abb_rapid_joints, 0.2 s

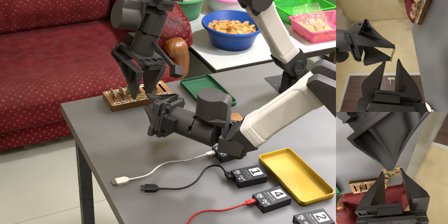R joints 7 35 57 70 96 74, 534 -219 128, 30 -7 -95, 89 39 25, 44. L joints 40 53 86 -51 80 75, 524 -191 118, 63 -77 4, 23 13 -96, 28. Camera 890 871 797, -31 -79 -53, -94 35 2
T_ROB_R: MoveAbsJ [6.9,35.3,57.5,70.2,96.0,73.7], vmax, fine, tool0;
T_ROB_R: g_MoveTo 44.4;
T_ROB_L: MoveAbsJ [40.5,53.1,85.8,-51.4,79.7,75.1], vmax, fine, tool0;
T_ROB_L: g_MoveTo 28.2;

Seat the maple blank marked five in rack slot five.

T_ROB_R: g_MoveTo 42.6;
T_ROB_L: MoveAbsJ [40.8,55.9,80.5,-49.5,79.6,75.0], vmax, fine, tool0;
